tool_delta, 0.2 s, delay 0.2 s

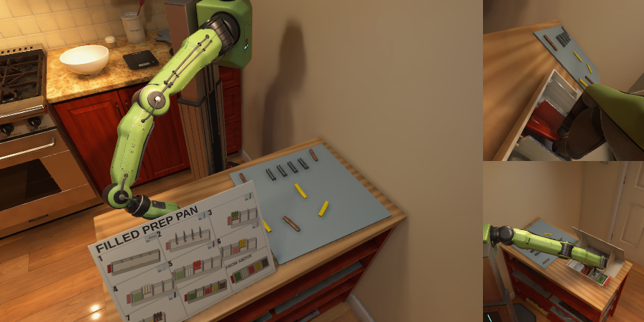R -229 786 499, 15 97 -21, 93 -7 36, 2, tips 16 33 125, 16 56 127, 6 44 68, -10 41 60. Base. Camera 830, -1 69 72, 100 1 0

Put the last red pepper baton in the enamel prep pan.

R500500500500500500507t501496499i499507499m500500501r500500501 B500500500
